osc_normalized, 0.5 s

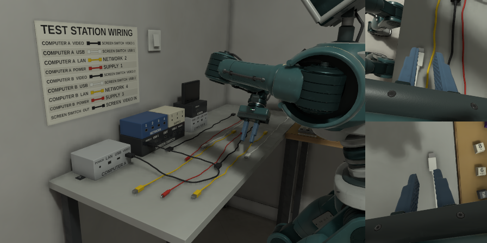R 304 -695 78, 5 -49 -87, -99 -11 0, 24. L 300 -66 72, 2 51 -86, 100 -4 0, 24. Base. Camera -28 906 420, 51 -81 -27, -84 -54 1

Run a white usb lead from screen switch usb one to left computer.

[-0.034, -0.161, -0.126, 0.000, 0.003, -0.019, 0.57, -0.023, -0.084, -0.096, -0.006, -0.005, 0.026, 0.57, 0.000, 0.000, 0.000]
